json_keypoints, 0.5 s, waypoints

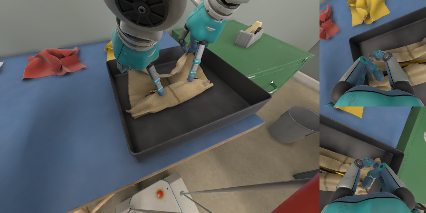R 428 -261 79, 52 0 -85, -35 -91 -21, 0, tips 0 -3 121, -17 0 79, 0 10 124, -99 0 106. L 416 -93 84, 64 -2 -77, 28 -93 26, 0, tips 0 7 122, -17 0 79, 0 -7 121, -99 0 106. Base. Head -26 52. Camera 144 -33 253, 56 -27 -78, -44 -90 0
{"right": {"points": [365.5, -261.2, 181.2, 431.5, -252.3, 80.9, 424.6, -270.6, 76.7], "thumb": [0.0, -3.4, 120.7], "index": [-17.0, 0.0, 79.0], "middle": [0.0, 9.9, 124.0], "ring": [-98.6, 0.0, 106.1]}, "left": {"points": [338.8, -90.5, 176.2, 418.5, -102.1, 86.7, 412.9, -83.4, 81.6], "thumb": [0.0, 6.7, 122.4], "index": [-17.5, 0.0, 79.3], "middle": [0.0, -6.8, 121.1], "ring": [-98.8, 0.0, 105.9]}, "base": [0.0, 0.0, 0.000], "head": [-0.450, 0.901]}

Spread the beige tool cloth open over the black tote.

{"right": {"points": [379.7, -259.3, 183.2, 445.8, -250.3, 82.9, 438.9, -268.6, 78.7], "thumb": [0.0, -0.6, 119.0], "index": [-16.9, 0.0, 78.9], "middle": [0.0, 3.5, 121.4], "ring": [-98.3, 0.0, 106.4]}, "left": {"points": [353.5, -92.6, 177.8, 433.8, -102.7, 88.6, 428.1, -84.2, 83.6], "thumb": [0.0, 2.6, 120.3], "index": [-17.3, 0.0, 79.5], "middle": [0.0, 3.4, 114.8], "ring": [-98.3, 0.0, 106.5]}, "base": [0.0, 0.0, 0.001]}
